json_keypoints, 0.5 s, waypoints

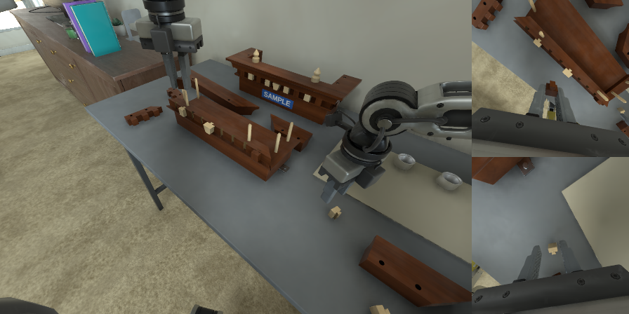R 403 -140 863, 0 0 -100, 64 -76 0, 35. L 521 230 1017, 0 0 -100, 0 -100 0, 19. Base. Head 12 46. Camera 119 17 1227, 68 14 -72, 21 -98 0
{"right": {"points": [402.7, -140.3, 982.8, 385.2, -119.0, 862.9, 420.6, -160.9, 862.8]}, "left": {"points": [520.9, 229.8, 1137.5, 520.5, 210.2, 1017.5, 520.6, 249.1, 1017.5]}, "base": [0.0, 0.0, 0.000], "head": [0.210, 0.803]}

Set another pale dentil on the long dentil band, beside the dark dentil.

{"right": {"points": [393.5, -147.3, 969.0, 376.2, -125.9, 849.0, 411.3, -168.2, 849.0]}, "left": {"points": [520.7, 229.9, 1137.1, 520.3, 219.5, 1017.2, 520.4, 239.5, 1017.1]}, "base": [-0.2, 0.1, 0.000]}
